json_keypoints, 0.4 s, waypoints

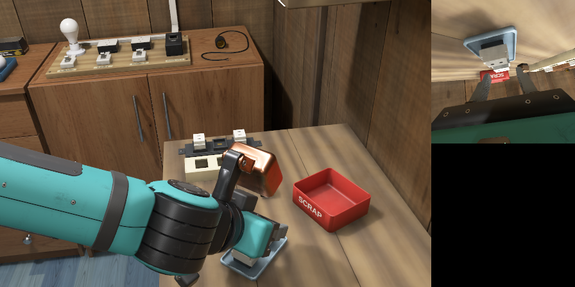R 503 -216 846, 78 5 -62, -7 100 0, 55. Camera 137 -481 1290, 60 58 -55, 66 -75 -6
{"arm": {"points": [408.7, -222.9, 920.0, 505.4, -253.6, 845.9, 500.2, -179.1, 845.9]}}

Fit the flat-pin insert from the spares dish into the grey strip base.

{"arm": {"points": [408.7, -223.2, 903.6, 505.5, -253.9, 829.5, 500.3, -179.4, 829.6]}}
